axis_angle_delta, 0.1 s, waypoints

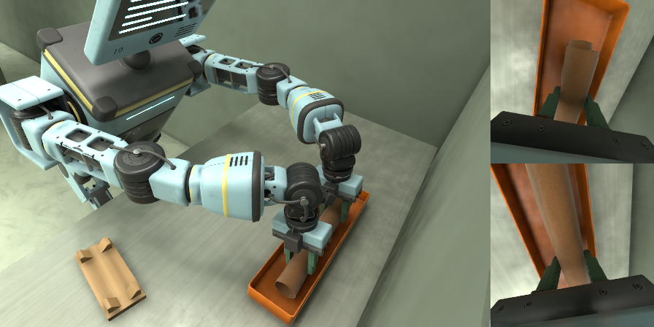R 725 -78 48, 20 -1 -98, 98 3 20, 42. L 721 103 49, 21 1 -98, 98 2 21, 41. Base. Camera 830 -510 667, -41 64 -64, 80 59 8

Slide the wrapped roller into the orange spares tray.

right position: -0.2 0.0 -1.8; rotation: 0.67 -0.70 -0.25 0.2; gripper: 3.2
left position: -0.4 -0.1 -1.9; rotation: -0.82 0.52 0.22 0.3; gripper: 3.1
base: 0.0 0.0 0.0
